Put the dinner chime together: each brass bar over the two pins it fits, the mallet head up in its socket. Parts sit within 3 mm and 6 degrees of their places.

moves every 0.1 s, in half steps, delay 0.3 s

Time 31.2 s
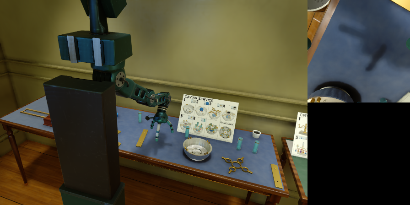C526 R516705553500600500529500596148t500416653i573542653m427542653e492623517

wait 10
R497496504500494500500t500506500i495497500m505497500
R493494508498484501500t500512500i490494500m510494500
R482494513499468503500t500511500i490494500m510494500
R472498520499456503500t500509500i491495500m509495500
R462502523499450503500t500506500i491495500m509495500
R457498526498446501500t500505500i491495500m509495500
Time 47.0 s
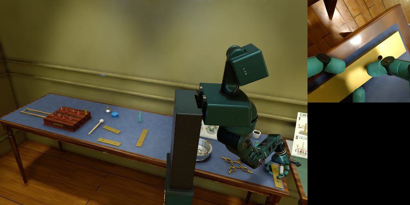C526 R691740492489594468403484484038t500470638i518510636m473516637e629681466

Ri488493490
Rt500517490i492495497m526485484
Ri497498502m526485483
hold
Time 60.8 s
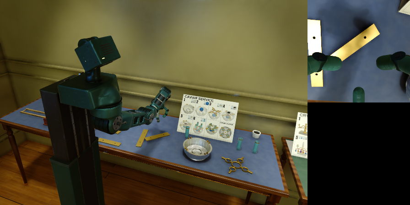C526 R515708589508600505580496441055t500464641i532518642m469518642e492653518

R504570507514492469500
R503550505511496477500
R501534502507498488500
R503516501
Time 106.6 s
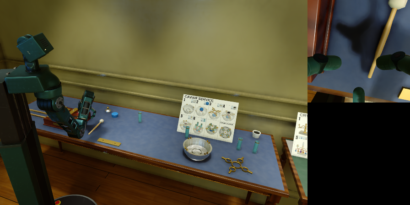C526 R383718605503600507576503435056t500464642i531518642m468518642e379705543

R584516431497536495500
R584516431496536493500
R584514431496536491500
R584514431495534489500
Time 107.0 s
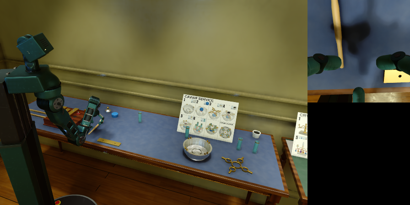C526 R399722593506600505559501419056t500464642i531518642m468518642e383709532

R584514431495534489500
R578514437494532487500
R565514446492526488500
R547514459493520490500
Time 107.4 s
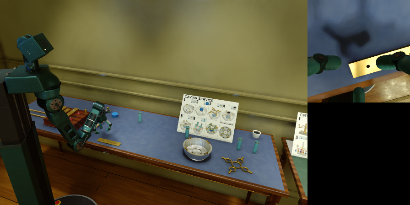C526 R419725577513599500534495406056t500464642i531518642m468518642e384711524

R528514475496512493500
R513512489497506495500
hold
hold
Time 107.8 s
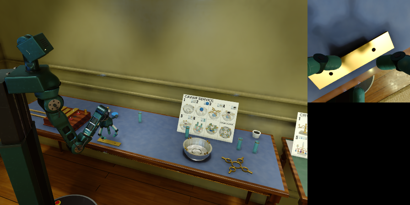C526 R429728568518598494519490402056t500464642i531518642m468518642e384712521

hold
hold
hold
R501500502
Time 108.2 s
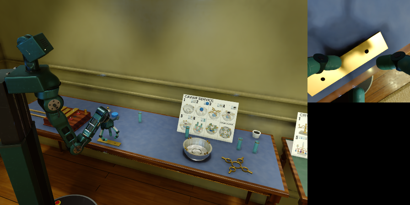C526 R430729567520598493518489402056t500464642i531518642m468518642e383712520

hold
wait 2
R499514503
R499528503502500499500
R499538503
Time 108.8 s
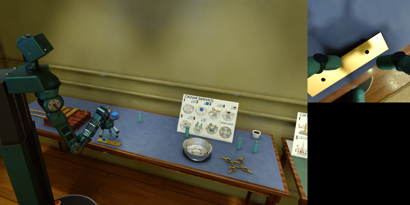C526 R430729567520598493518489402056t500464642i531518642m468518642e383712520

R499540503
R499536503
R500530500t500502497i498499496m502499496
R500520500t500508494i493496494m507496494
